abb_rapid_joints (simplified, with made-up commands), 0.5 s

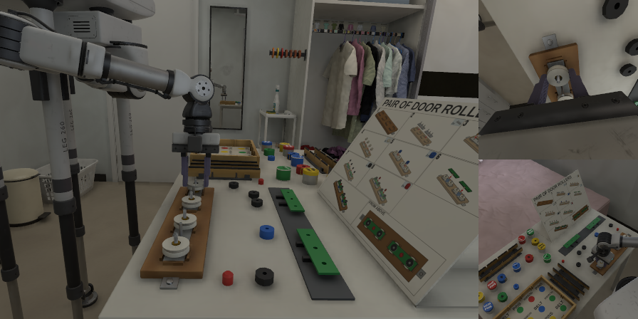R joints 94 100 -97 138 -96 82 -61, 541 -175 43, 4 -15 -99, 96 27 0, 40. Torso joints 558. Base. Camera 792 -794 274, -22 94 -25, 97 23 4
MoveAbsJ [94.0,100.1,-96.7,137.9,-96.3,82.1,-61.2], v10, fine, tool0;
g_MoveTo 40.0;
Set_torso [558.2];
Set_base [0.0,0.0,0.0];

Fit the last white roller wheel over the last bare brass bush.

MoveAbsJ [93.8,99.6,-97.9,137.9,-97.5,81.7,-60.9], v20, fine, tool0;
g_MoveTo 30.1;
Set_base [-0.2,0.0,0.0];
